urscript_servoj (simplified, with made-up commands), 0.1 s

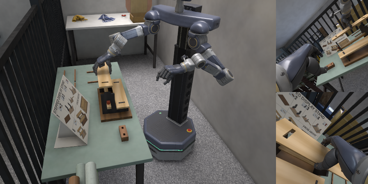R joints 18 79 -70 76 33 -98 76, 627 -128 231, 6 -2 -100, 85 -52 6, 75, tips 15 2 125, 24 92 125, 6 92 125, -10 43 56, -22 42 51. L joints 88 52 -69 118 80 -55 -18, 481 252 271, 47 -27 -84, -72 43 -54, 25, tips 15 -19 124, 15 -75 125, 7 -44 74, -10 -40 66, -21 -39 59. Torso joints 566. Base. Camera 1350 951 916, -58 -60 -55, -72 69 0
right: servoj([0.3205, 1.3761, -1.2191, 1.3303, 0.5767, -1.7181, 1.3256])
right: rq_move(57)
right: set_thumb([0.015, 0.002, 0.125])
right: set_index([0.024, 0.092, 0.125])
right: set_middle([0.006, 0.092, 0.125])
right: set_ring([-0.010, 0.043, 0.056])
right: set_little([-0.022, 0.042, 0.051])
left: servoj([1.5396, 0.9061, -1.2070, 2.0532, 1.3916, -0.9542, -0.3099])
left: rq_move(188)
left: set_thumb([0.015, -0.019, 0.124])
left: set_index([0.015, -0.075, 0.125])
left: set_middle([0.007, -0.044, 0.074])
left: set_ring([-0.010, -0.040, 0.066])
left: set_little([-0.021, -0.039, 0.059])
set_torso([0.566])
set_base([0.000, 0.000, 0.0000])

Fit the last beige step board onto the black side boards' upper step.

right: servoj([0.2297, 1.3802, -1.2322, 1.2443, 0.5625, -1.6929, 1.3571])
right: rq_move(97)
right: set_thumb([0.016, 0.027, 0.124])
right: set_index([0.023, 0.079, 0.125])
right: set_middle([0.006, 0.081, 0.124])
left: servoj([1.5411, 0.9043, -1.2084, 2.0542, 1.3913, -0.9540, -0.3108])
left: set_middle([0.007, -0.044, 0.075])
left: set_little([-0.022, -0.039, 0.059])
set_base([0.000, 0.000, -0.0001])
